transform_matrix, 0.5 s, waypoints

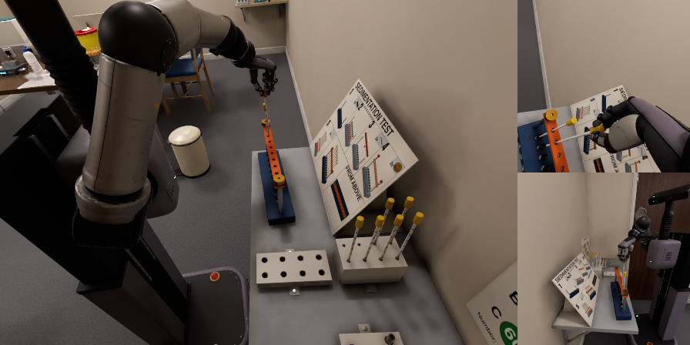R 392 223 1114, 5 -1 -100, 92 39 4, 4, tips 12 29 104, 20 46 105, 5 47 105, -8 36 46. Base. Camera 310 -466 1437, 4 74 -67, 99 -14 -9
matrix: -0.391 0.919 0.046 0.392 0.920 0.392 -0.013 0.223 -0.030 0.037 -0.999 1.114; gripper: 0.004; thumb: 0.012 0.029 0.104; index: 0.020 0.046 0.105; middle: 0.005 0.047 0.105; ring: -0.008 0.036 0.046
base: 0.000 0.000 0.000

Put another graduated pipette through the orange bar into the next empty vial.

matrix: -0.391 0.919 0.044 0.392 0.920 0.392 -0.013 0.223 -0.029 0.035 -0.999 1.052; gripper: 0.000; thumb: 0.013 0.041 0.100; index: 0.019 0.040 0.103; middle: 0.005 0.039 0.102; ring: -0.008 0.035 0.047
